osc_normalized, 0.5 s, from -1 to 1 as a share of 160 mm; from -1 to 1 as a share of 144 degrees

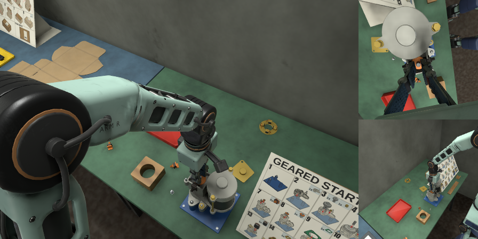R 427 44 1017, -1 0 -100, -100 -1 1, 16. Base. Camera 163 -159 1719, 45 42 -79, 58 -81 -10

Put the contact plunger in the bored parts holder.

[0.001, 0.003, -0.020, 0.000, 0.000, 0.000, 0.89, 0.000, 0.000, 0.000]
